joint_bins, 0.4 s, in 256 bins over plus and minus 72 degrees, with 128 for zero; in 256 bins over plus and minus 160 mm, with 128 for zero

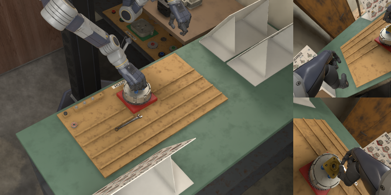R joints 14 102 -142 105 24 -37 118, 465 -51 109, 3 2 -100, 93 37 4, 0, tips 18 35 106, 19 56 108, 6 45 63, -10 42 56, -22 42 51. L joints -5 3 27 136 12 -103 -15, 362 259 202, 0 0 -100, -100 -1 0, 24, tips 16 -20 106, 16 -74 108, 6 -44 74, -10 -40 66, -22 -39 59. Torso joints 632. Base. Camera 1306 -699 1303, -49 42 -76, 61 79 3

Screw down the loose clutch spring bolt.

120 113 147 122 158 79 143 1 128 128 128 128 128 128 128 128 128 128 128 128 128 128 128 128 127 128 128 128 129 128 65 128 128 128 128 128 128 128 128 128 128 128 128 128 128 128 129 128 128 128
